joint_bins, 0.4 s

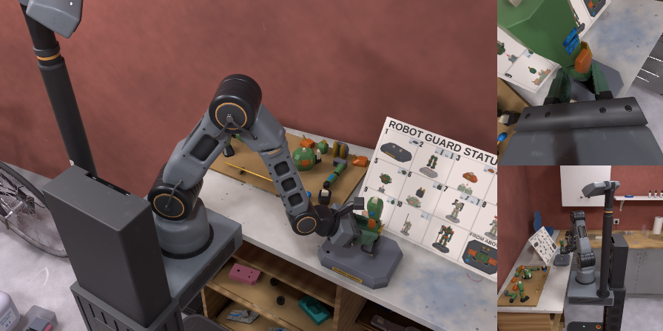R joints 67 25 135 156 46 12, 292 -413 123, 60 -67 -45, -76 -64 -6, 37. Torso joints 580. Base. Camera -615 -714 1121, 62 45 -64, 56 -83 -4

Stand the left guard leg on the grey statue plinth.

128 130 128 127 128 131 59 128 128 128 128
